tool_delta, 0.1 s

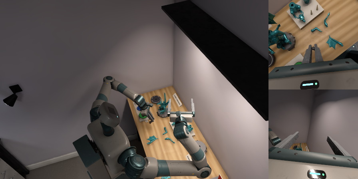R 188 1017 904, 16 10 98, 99 -6 -15, 128. L -7 1488 1128, 36 93 -10, -27 0 -96, 12. Base. Camera 1611, -8 69 72, 99 12 0

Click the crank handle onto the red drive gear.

R500500500500500500500 L471431486509500479488 B500500500
